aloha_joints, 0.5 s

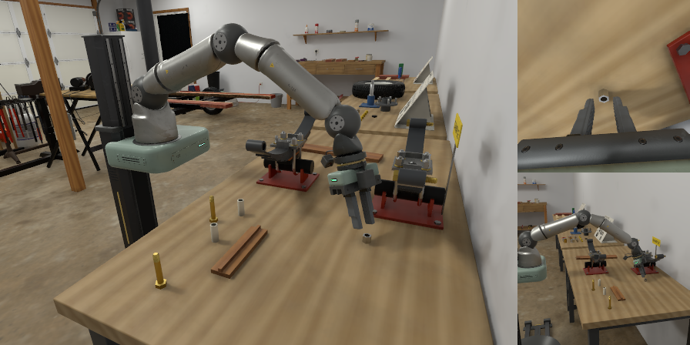R joints 7 63 -8 61 -4 36 28, 769 -178 846, 30 -21 -93, 57 82 0, 28. Torso joints 534. Base. Camera 829 -833 1216, -40 84 -37, 91 42 -3
[0.130, 1.101, -0.133, 1.067, -0.063, 0.634, 0.482, 0.25, 0.534, 0.000, 0.000, 0.000]

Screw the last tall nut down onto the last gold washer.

[0.132, 1.163, -0.141, 1.007, -0.062, 0.628, 0.494, 0.25, 0.534, 0.000, 0.000, 0.000]
